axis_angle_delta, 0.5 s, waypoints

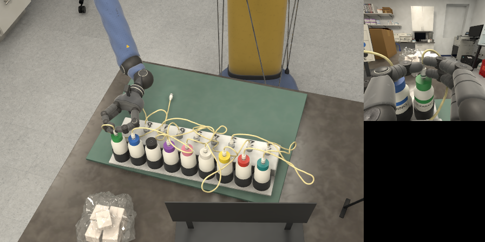R 1051 -505 184, 96 -26 0, -26 -96 -6, 2, tips 0 -15 158, 15 6 160, -15 14 160. Base. Camera 2120 -38 1548, -63 -13 -77, -10 99 -8

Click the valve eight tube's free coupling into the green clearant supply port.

position: 0.0 0.0 -1.6; rotation: 0.14 0.99 -0.02 1.9; gripper: 0.0; thumb: 0.0 0.9 -0.5; index: 0.0 -0.7 -0.4; middle: 0.0 -0.7 -0.3
base: 0.0 0.0 0.0
